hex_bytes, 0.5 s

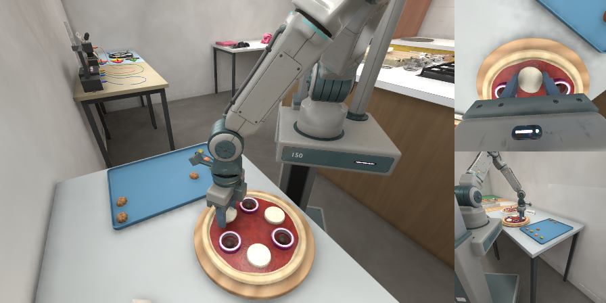R -4 444 369, 0 100 -1, 44 1 90, 49. Base. Camera 1285, 0 56 83, 100 1 0

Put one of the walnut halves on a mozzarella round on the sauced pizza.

7F980080080080080071E800800800
